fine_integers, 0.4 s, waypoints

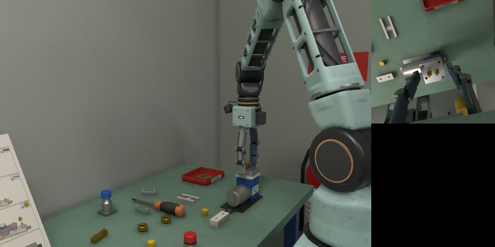R 369 -292 111, 0 0 -100, 2 -100 0, 72. Base. Camera -69 605 402, 59 -79 -16, -80 -60 -2
36905,-29223,11129,31395,264,8,7236,0,0,0

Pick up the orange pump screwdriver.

37134,-28787,14728,31388,283,45,6532,-4,-15,-1
